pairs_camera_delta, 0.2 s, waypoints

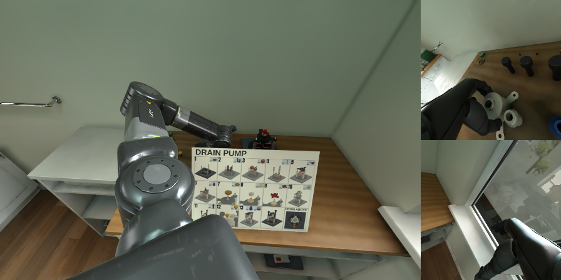R 498 193 51, 0 76 65, 91 -28 32, 96, tips 15 -12 123, 21 106 124, 4 106 125, -13 107 122, -28 104 102. L -24 84 820, 0 76 66, 77 42 -49, 54, tips 15 -14 124, 24 -83 125, 6 -82 125, -10 -40 63, -21 -39 57. Base. Head 65 41. Camera 1488, 0 -76 -65

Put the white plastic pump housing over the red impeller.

R: position x=+0 y=+0 z=+0 rotation rx=+0.0 ry=+0.0 rz=+0.0 | L: position x=+0 y=-7 z=-6 grip=-15 thumb thumb_x=+1 thumb_y=-18 thumb_z=-3 index index_x=-1 index_y=+10 index_z=-1 middle middle_x=+0 middle_y=+11 middle_z=-2 ring ring_x=+0 ring_y=+0 ring_z=-2 little little_x=+1 little_y=+0 little_z=-2 | base forward=+0 left=+0 turn_left=+0.0
